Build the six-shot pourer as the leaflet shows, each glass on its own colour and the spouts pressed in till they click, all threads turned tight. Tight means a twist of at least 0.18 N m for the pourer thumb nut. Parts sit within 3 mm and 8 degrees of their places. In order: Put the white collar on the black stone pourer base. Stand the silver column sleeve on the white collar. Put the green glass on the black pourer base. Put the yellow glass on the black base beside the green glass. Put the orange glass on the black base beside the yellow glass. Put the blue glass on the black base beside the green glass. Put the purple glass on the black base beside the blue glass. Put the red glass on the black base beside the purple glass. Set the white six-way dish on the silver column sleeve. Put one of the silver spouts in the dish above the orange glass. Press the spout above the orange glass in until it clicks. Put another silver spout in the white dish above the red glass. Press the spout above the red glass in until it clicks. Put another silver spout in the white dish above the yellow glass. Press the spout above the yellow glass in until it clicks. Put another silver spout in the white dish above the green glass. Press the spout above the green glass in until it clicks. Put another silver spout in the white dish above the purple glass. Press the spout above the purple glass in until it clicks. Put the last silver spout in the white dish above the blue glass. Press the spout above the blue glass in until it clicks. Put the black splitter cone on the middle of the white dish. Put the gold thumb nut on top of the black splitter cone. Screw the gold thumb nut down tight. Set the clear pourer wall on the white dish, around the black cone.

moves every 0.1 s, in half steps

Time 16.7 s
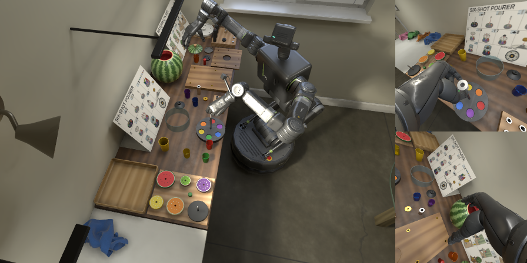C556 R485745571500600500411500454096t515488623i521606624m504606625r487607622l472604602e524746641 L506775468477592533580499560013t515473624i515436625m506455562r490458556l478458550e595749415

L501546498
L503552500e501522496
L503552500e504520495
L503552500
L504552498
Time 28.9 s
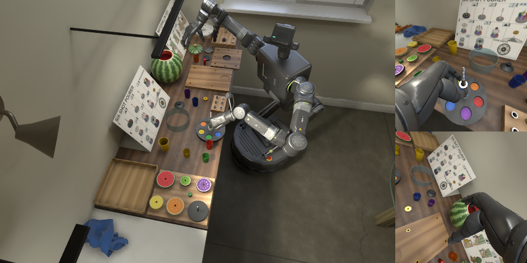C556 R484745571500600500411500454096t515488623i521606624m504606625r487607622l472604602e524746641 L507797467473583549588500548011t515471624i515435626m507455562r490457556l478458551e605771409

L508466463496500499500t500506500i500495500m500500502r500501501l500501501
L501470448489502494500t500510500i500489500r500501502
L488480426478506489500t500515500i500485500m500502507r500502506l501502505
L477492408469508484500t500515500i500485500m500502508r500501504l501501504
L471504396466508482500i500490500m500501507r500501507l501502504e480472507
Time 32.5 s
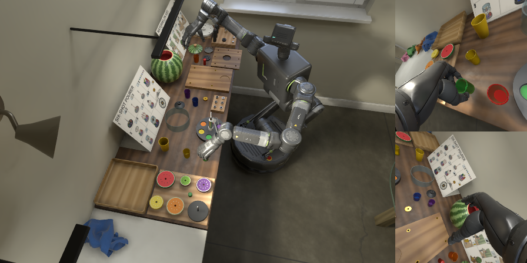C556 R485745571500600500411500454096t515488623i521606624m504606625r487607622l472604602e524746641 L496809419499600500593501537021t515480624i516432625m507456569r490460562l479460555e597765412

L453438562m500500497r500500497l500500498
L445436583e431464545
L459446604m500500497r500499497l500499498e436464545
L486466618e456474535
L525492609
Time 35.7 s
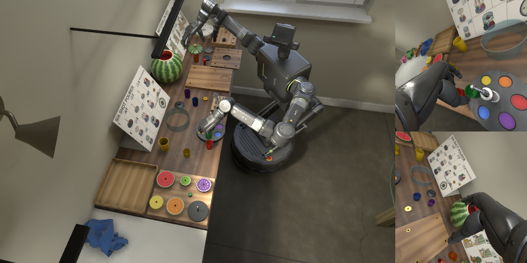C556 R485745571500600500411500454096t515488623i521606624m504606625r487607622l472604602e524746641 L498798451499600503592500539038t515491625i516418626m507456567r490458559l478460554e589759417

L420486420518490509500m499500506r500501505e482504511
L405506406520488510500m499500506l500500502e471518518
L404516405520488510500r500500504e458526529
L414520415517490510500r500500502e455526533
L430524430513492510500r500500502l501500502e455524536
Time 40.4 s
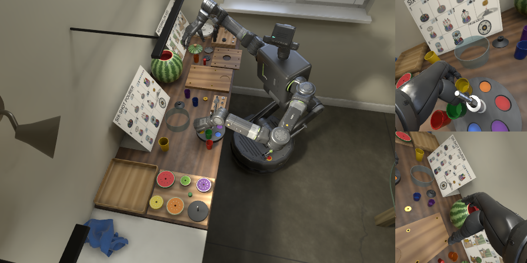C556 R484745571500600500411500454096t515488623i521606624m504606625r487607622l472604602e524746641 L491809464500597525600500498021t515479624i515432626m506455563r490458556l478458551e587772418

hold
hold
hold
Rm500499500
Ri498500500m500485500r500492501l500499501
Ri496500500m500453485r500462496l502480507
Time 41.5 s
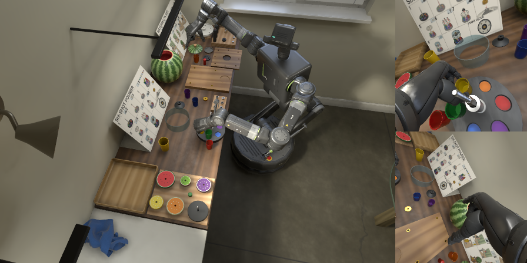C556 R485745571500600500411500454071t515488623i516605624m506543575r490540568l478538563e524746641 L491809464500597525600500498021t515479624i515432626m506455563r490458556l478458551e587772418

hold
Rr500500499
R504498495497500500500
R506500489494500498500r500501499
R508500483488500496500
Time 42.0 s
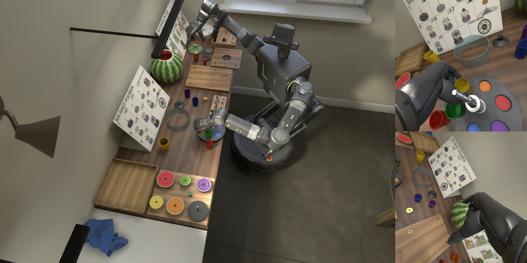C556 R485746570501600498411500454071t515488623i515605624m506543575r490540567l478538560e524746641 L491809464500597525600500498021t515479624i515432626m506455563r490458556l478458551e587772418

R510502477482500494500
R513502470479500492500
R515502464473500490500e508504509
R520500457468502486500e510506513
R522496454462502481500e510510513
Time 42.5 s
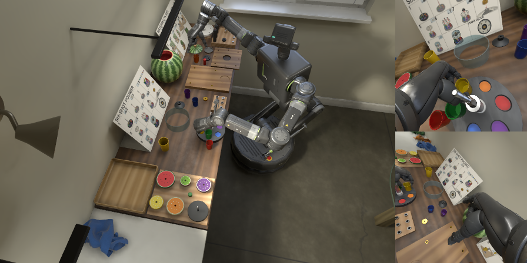C556 R488746560510596475411498455071t515488623i515606624m506543575r490540566l478538560e526748643 L491809464500597525600500498021t515479624i515432626m506455563r490458556l478458551e587772418

R526494449457504477500e510512513
R528488446450504473500e512514514
R531480446447506467500e512514514
R534472448445508461500e512520517
R535464451439508454500e517518518
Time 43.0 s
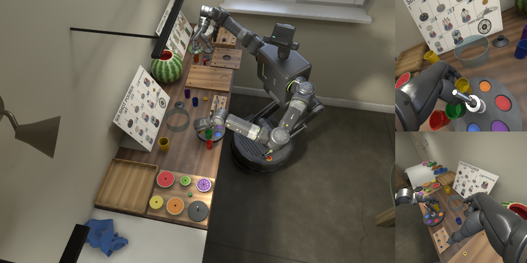C556 R496741545532570436409505460071t515488623i515606624m506543575r490540566l478539560e529751646 L491809464500597525600500498021t515479624i515432626m506455563r490458556l478458551e587772418

R533456457437510447500
R525446466433512442500
R519438474432512434500
R509432484430512427500
R500434493429512419500
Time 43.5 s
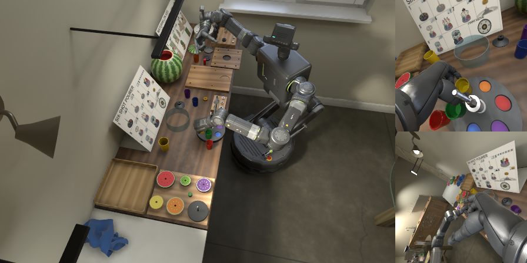C556 R501726538544507411413529459071t515488623i515606624m506543575r490540566l478539560e533757651 L491809464500597525600500498021t515479624i515432626m506455563r490458556l478458551e587772418

R490440497431510413500
R485452496432506404500
R479470494434502395500
R472488494437498387500
R462502497436496379500
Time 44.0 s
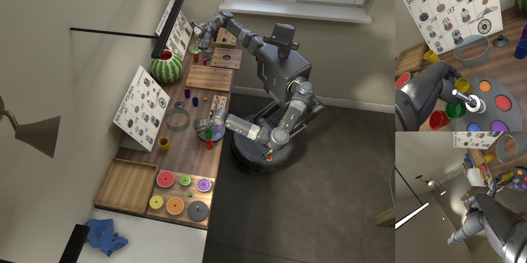C556 R494714537509431428453561436071t515488623i515606624m506543575r490540566l478538560e535760653 L491809464500597525600500498021t515479624i515432626m506455563r490458556l478458551e587772418

R454506505433496377500
R447500517432500381500
R443492529435502391500
R444486535439504404500
R450488537445504413500
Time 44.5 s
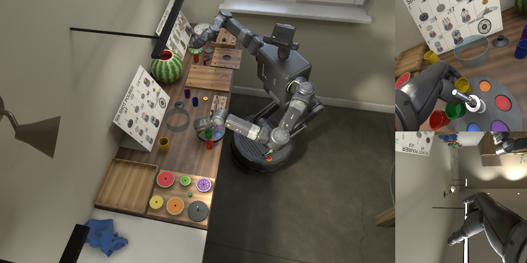C556 R477713544433431473506532405071t515488623i515606624m506543575r490540566l478539560e533758651 L491809464500597525600500498021t515479624i515432626m506455563r490458556l478458551e587772418

R459494534449504419500
R470506530452504421500
R478518523456504422500
R487528518461504423500
R496538515465506424500 Lt502485497r500499500
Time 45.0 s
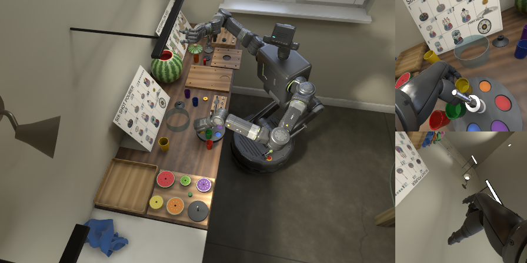C556 R468719552401485494508485401071t515488623i515606624m506543575r490540566l478539560e531755649 L491809464500597525600500498021t515479624i515432626m506455563r490458556l478458551e587772418

R503550512466508422500
R506566515466512419500
R507584520465516414500
R511600528466524409500
R515606534469530409500
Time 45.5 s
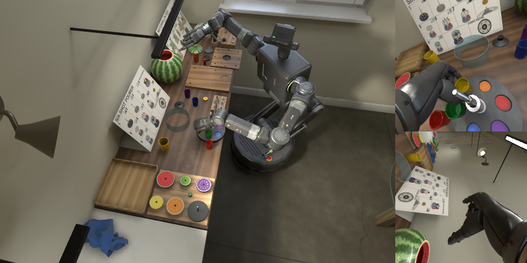C556 R469743559421562500469461413071t515488623i515606624m506543575r490540566l478538560e531755649 L491809464500597525600500498021t516479624i515432626m506455563r490457556l478458551e587772418

R522604534472534414500
R525594534478536423500
R529578532482536434500
R530566527486534442500
R531556526489530449500
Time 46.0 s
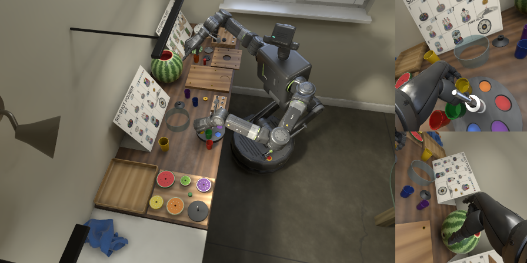C556 R477765566468595502429477434071t515488623i515606624m506543575r490540566l478538560e532757650 L491809464500597525600500498021t516479624i515432626m506455563r490457556l478458551e587772418

R529546522493526457500
R526536519494524465500
R522528514496520472500
R517520510498514479500
R512510507500508487500
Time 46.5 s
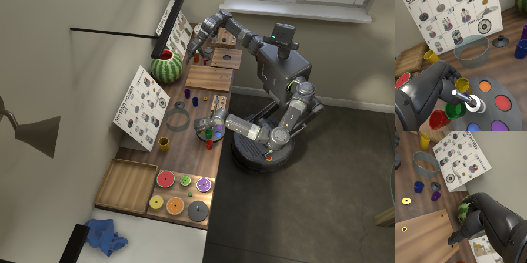C556 R484775571498600500413498450071t515488623i515606624m506543575r490540566l478538560e533758651 L491809464500597525600500498021t516479624i515432626m506455563r490457556l478458551e587772418

R508504503500504493500
hold
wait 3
R504496498
hold
R506494499
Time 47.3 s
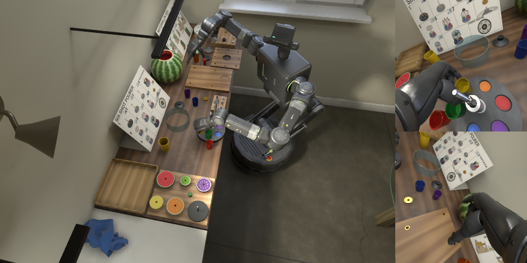C556 R484776571500600500413500451071t515488623i515606624m506543575r490540566l478539560e533758651 L491809464500597525600500498021t516479624i515432626m506455563r490457556l478458551e587772418

hold
hold
hold
R503510520t500504501i500496501 Lt501491499i501509498
R502522544t500510501i500491501 L503496500t500498500i500502500
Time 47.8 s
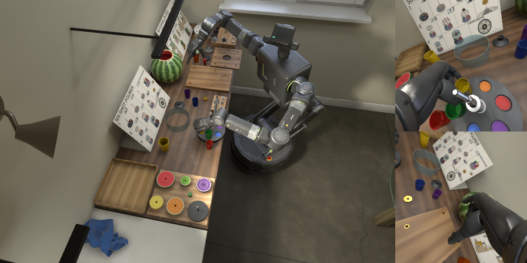C556 R484777574500600500413500451068t515490624i515603625m506543575r490540566l478538560e534759652 L491810463500597525600500498021t516480624i515432626m506455563r490457556l478458551e587772418

R502536577t500511501i500489501 L503494500t500501500i500499500
R502546597t500513500i500487500 L503490500t500501500i500498500
R503556612t500509500i500492500 L504476498t500502500i500498500
R501560618500502500500t500509501i500490501m500500499r500500499l501501499e599544542 L509460494t500502500i500498500
R501560621t500503500i500497500m500501500r500500499e596542532 L525450484497496500500t500507500i500491500m500501503r500501502l500501501
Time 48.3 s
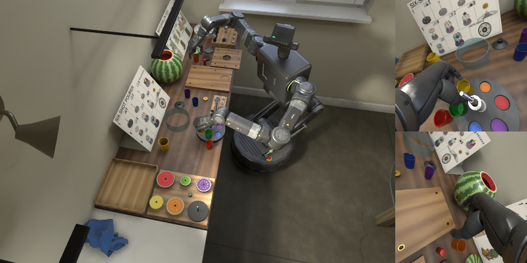C556 R484791600500600500412500452043t515507625i516586626m506543574r490540566l479539560e555768663 L492804463500597525600501498026t516482625i515428626m506455563r490457556l478458551e587770418

R502560620t500507500i500494500e590540520 L546444469496492499500t500507500i500491500m500500506r500501504l500501503
R503552610t500515499i500487499m500500497r500500498l500500498e578530513 L569434455493486500500t500505500m500500506r500503505l501503504
R501548591t499500500i500499500m500499500r500500501l500499500e557524508 L587430445491484498500t499500500m500500506r500501506l501501505
R501542558t500496500i500505500m500500501r500500501l500500501e536512505 L593426440491482498500m500501505
R502538527t500492500m500500502 L596428439492482497500m500501504r500499503l500500503
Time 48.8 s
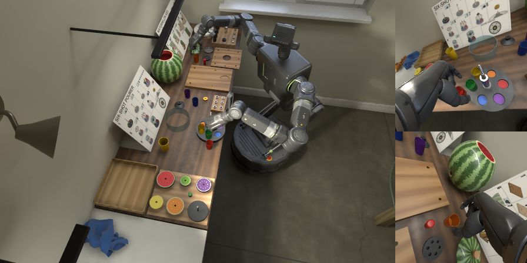C556 R484804622500600500412500452038t515510625i515583625m506543574r490540566l479539559e572776666 L511788451497598518599501512034t515487625i515420626m506456572r490459563l479461557e602762410

R502522507 L596424439492482497500r500500502
L594424438492482497500m500500501r500500502l500500502e582464481
L594426438491484496500m500500501e581466486
L594426438491482496500
L594426438491482496500
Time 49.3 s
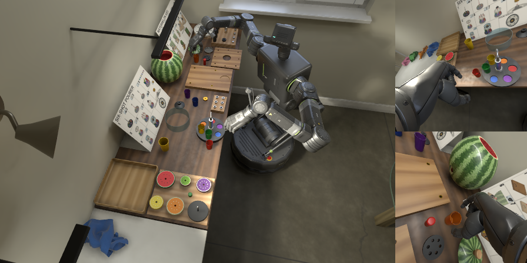C556 R484806623500600500412500452041t515508624i515585625m506543575r490540566l479539560e574776666 L532771436497599510597500526033t515487625i515420626m506457574r490459566l478461559e623754405

L594424438491482496500
L597424438491482496500
L593426440491484496500
L585430444494484495500
L573440450494486495500
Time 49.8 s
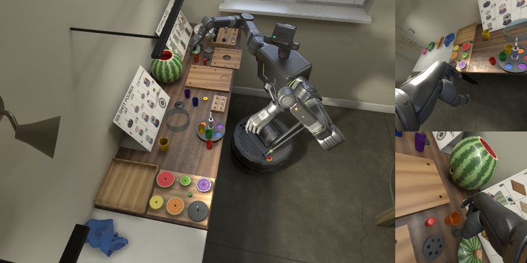C556 R484806623500600500412500452041t515508624i515585625m506543575r490540566l479539560e574776666 L555753422498600503592500540033t515487625i515420626m506457574r490459566l478461559e638750405

L557454461495488496500
L539468475497492498500
L521482486
L508494493498500499500
Le506494502
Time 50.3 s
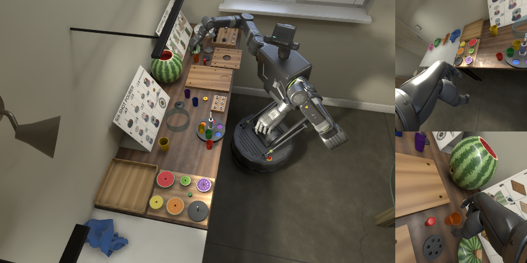C556 R484806623500600500412500452041t515508624i515585625m506543575r490540566l479539560e574776666 L564746416500600500589500545033t515487625i515420626m506457574r490459566l478461559e642749406

L498500499
hold
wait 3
R498500499 L498500499
R496500499
L498500499
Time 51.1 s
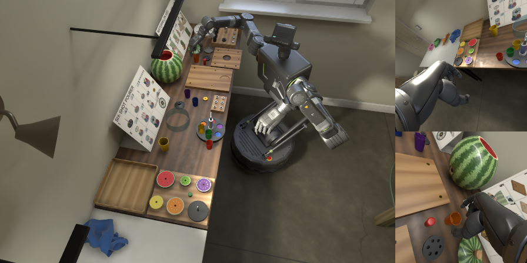C556 R484806623500600500412500452041t515508624i515585625m506543575r490540566l479539560e573776666 L564746415500600500589500545033t515487625i515420626m506457574r490459566l478461559e642748406

hold
hold
hold
R503508500t500505500i500495500
R503518500499498502500
R503526500t500505500i500495500
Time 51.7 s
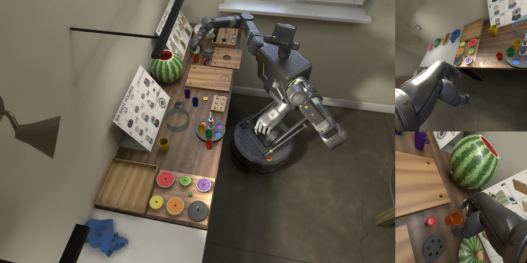C556 R484808623500600500412500452036t515512624i516582625m506543575r490540566l479539560e574776666 L564746415500600500589500545033t515487625i515420626m506457574r490459566l478461559e642748406

R501528498t500504500i500495500
R501524498t500503500i500495500
R501516498t500503500i500495500
R500508500t500504500i499495500
Rt500504500i499495500
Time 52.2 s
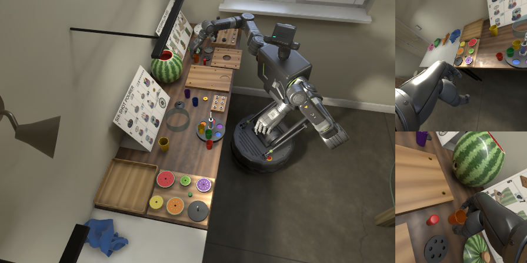C556 R484813623500600499413499451027t515517624i515575625m506543575r490540566l479539560e575776666 L564746415500600500589500545033t515487625i515420626m506457574r490459566l478461559e642748406

Rt500504500i500495500
Rt500504500i500495500
Rt500504500i500495500
Rt500501500i500499500
Rt500506499i501494499m500500499r500500499l500500499
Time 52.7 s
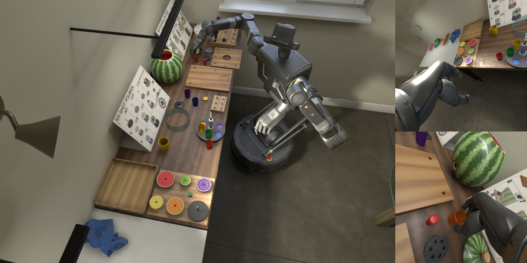C556 R484814623499600499413499451022t515520625i515571626m506543574r490540566l479539560e575776666 L564746415500600500589500545033t515487625i515420626m506457574r490459566l478461559e642748406

Rt501512498i502488497m500500497r500500497l500500497
Rt501515497i502486496l501500497
R500488497t501514497m500500497r500500497
R502468494t501516497i501486497m500500497r500500497l501501498
R501448478m500500497l500500498e481500498
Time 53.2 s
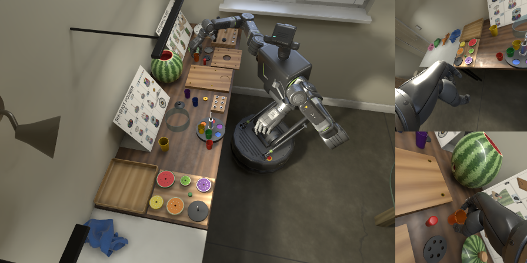C556 R484811623499600499413499451019t515522624i515569625m506543570r490540562l479540556e575776666 L564746416500600500589500545033t515487625i515420626m506457574r490459566l478461559e642748406

R505436454m500500497r500500497l500500498e467496498
R505432424501500498500i502485496m500500497r500500497l500500498e450486497
R507436400e436476492
R508452383t501514497m500500497r500501497l500501498e425472486
R508472373e419468481
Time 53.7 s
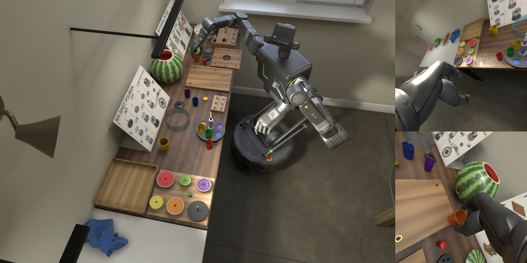C556 R486795600500600500413500451019t515522625i515569625m507544565r490541558l479540553e562772665 L564746415500600500589500545033t515487625i515420626m506457574r490459566l478461559e642748406

R510490367e410466473
R510498367m500501498r500501499l500501499
R511500366 L500498500
R511498366
R512498368m500501499r499501499l500500499
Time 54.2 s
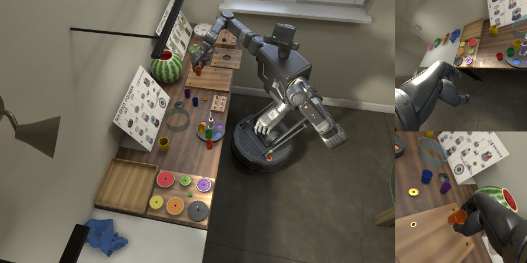C556 R488795566500600500413500451020t515522625i515569625m507545563r490542557l478542552e537762654 L564746415500600500589500545033t515487625i515420626m506457574r490459566l478461559e642748406

R510498367
R510498367e400456397
R509498369e411454385
R512496368
R512498368
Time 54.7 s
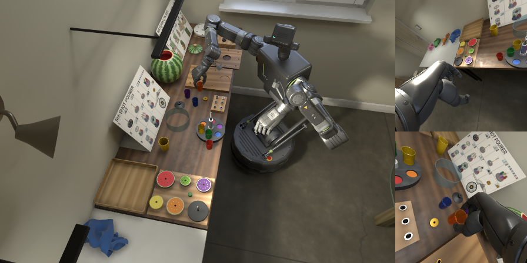C556 R490795536500600501413501451020t515522625i515569625m506545562r490542556l478541551e512752627 L564746415500600500589500545033t515487625i515420626m506457574r490459566l478461559e642748406

R512496368
R512498368
R512498371e470484364
R512500371e482482364
R511504376
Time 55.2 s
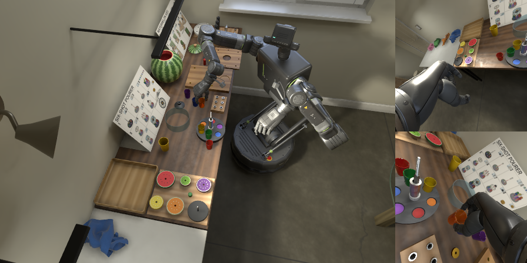C556 R493795499501600501413501451020t515522625i515569625m506545562r490542556l478541551e502747593 L564746415500600500589500545033t515487625i515420626m506457574r490459566l478461559e642748406

R510514380
R508524396
R506528422
R504530455e506512452
R502532481
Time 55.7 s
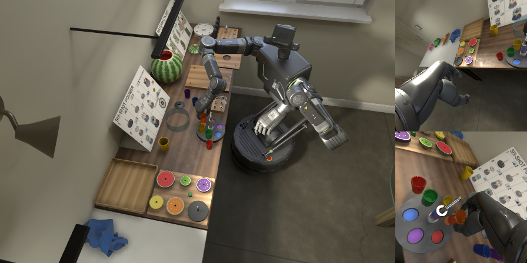C556 R495802477500600500413501451020t515522625i515569625m506545562r490542556l478541551e503750569 L564746415500600500589500545033t515487625i515420626m506457574r490459566l478461559e642748406

R500526497
R500514503500500500500
hold
hold
hold
hold
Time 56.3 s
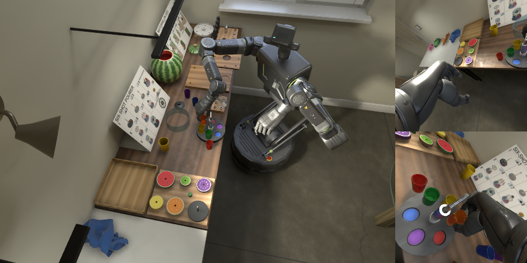C556 R495805477500600501413501452020t515522625i515569625m506545562r490542556l478541551e503751568 L564746415500600500589500545033t515487625i515420626m506457574r490459566l478461559e642748406

R501496506
hold
hold
R502498504
hold
hold
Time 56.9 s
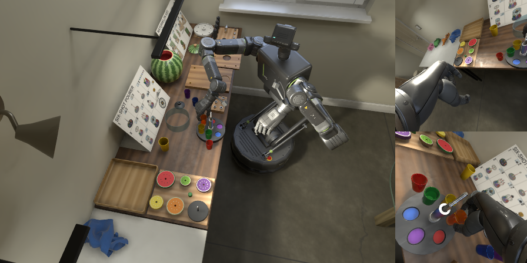C556 R495805478500600501413501451020t515522625i515569625m506545562r490542556l478541551e503751568 L564746415500600500589500545033t515487625i515420626m506457574r490459566l478461559e642748406

R499506504498500499500
R498514503496500499500
R498518503
R500516503
R500510503
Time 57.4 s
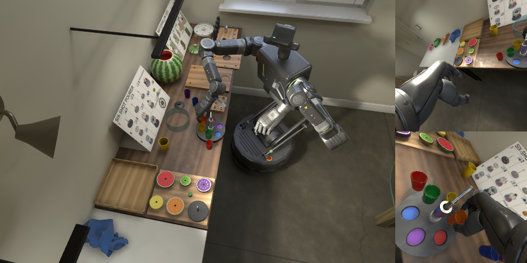C556 R495809478501600499413500452020t515522625i515569625m506545562r490542556l478541551e502754569 L564746415500600500589500545033t515487625i515420626m506457574r490459566l478461559e642748406

hold
R500498503
hold
hold
Rt501508499i501493499
R500496503t500499500i500499500
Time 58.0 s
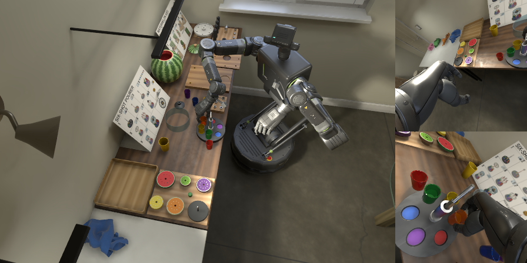C556 R495809478501600499413500451020t515522625i515569625m506545562r490542556l478541551e502754569 L564746415500600500589500545033t515487625i515420626m506457574r490459566l478461559e642748406

R500494503i500501500
R500492503t500499500i500501500
R500476503t500499500i500502500
R498462509502498501500t500497500i500503500
R494452531505494504500t500492500i500509500m500499504r500500503l501499503
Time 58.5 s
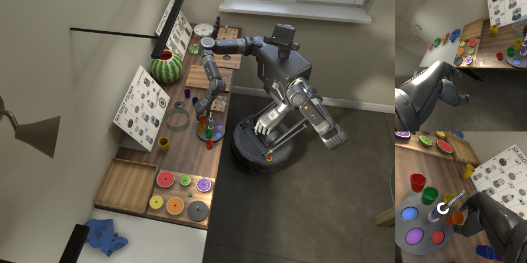C556 R494805478500600499413500451025t515519625i515572626m506545562r490542556l478541551e502752570 L564746415500600500589500545033t515487625i515420626m506457574r490459566l478461559e642748406

R487454558509490504500t500488500i500513500m500498507r500499504e498468549
R478462589512484507500t500491500m500499508r500498507l501498506e498468576
R470474610516480509500m500499507
R467492620518478513500t500499500m500500505r500500504l500500503
R468506622518480513500r500500502l500500502
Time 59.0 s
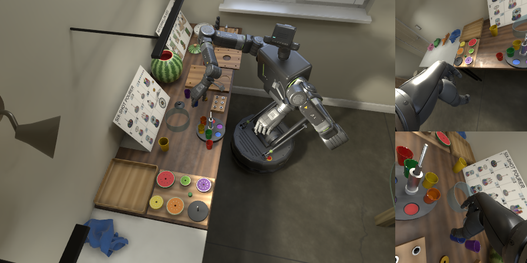C556 R487798504491599511422499438041t515508625i515585626m506543573r490541564l478540557e502747590 L564746415500600500589500545033t515487625i515420626m506457574r490459566l478461559e642748406

R474520608516482512500r500500502l500500502
R479528587513484510500e513514580
R487534553508490506500r500500502e508514546
R494532525503496502500e503514520
R500522507e499510504
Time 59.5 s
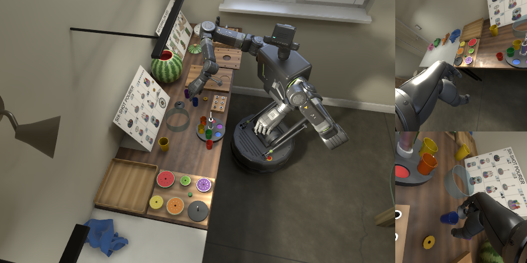C556 R483806519484597517428500431041t515508625i515585626m506544574r490541566l478539559e504751607 L564746415500600500589500545033t515487625i515420626m506457574r490459566l478461559e642749406

hold
hold
R500498503
hold
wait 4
R500508500t500503500i500496500
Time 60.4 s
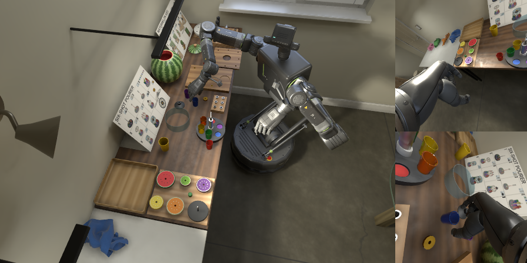C556 R483806519484597517428500431041t515508625i515585626m506544574r490541566l478539559e504751607 L564746415500600500589500545033t515487625i515420626m506457574r490459566l478461559e642748406

R500518500502498501500
R500528500i500496500
R500528500t500502500i500496500
R500524503t500503500i500495500
R500518503i500495500
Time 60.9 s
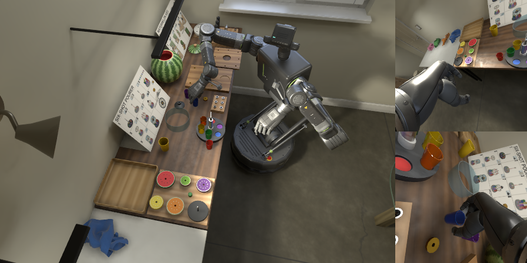C556 R482813519483597518428500430033t515512625i515578626m506544574r490541566l478539559e503754606 L564746415500600500589500545033t515487625i515420626m506457574r490459566l478461559e642748406

Rt500503500i500494500
R502502501t500503500i500494500
Rt500504500i500494500
Rt500505500i500493500
Rt500505500i500493500
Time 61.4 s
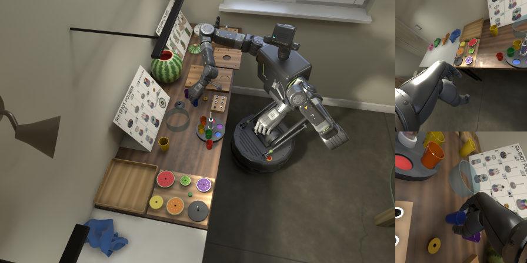C556 R482814519483597518428500430024t515517625i515569626m507544574r490541566l478539559e503755606 L564746415500600500589500545033t515487625i515420626m506457574r490459566l478461559e642748406

Rt500505500i500493500
Rt501504499i501495499
Rt501510498i502491497m500500498r500500498l501500499
Rt501515497i502486496m500500497r500500497l501500497
Rt501516497i502486496m500500497
